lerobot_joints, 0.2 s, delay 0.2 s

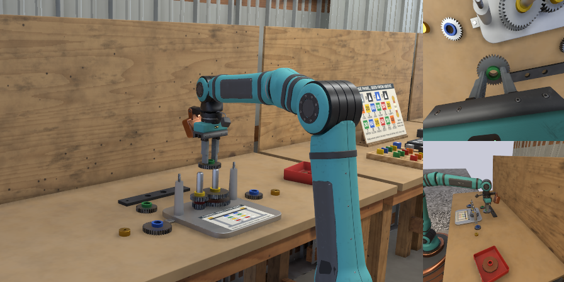R joints 19 7 90 0 83 -17, 689 -214 121, 0 0 -100, 4 100 0, 31. Camera -459 1051 525, 66 -73 -20, -74 -67 3
{"j1.pos": 18.9, "j2.pos": 6.6, "j3.pos": 90.1, "j4.pos": 0.1, "j5.pos": 83.3, "j6.pos": -16.6, "grip.pos": 28}

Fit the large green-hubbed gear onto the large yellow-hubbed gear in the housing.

{"j1.pos": 15.9, "j2.pos": -0.4, "j3.pos": 91.8, "j4.pos": 0.1, "j5.pos": 88.6, "j6.pos": -13.7, "grip.pos": 0}
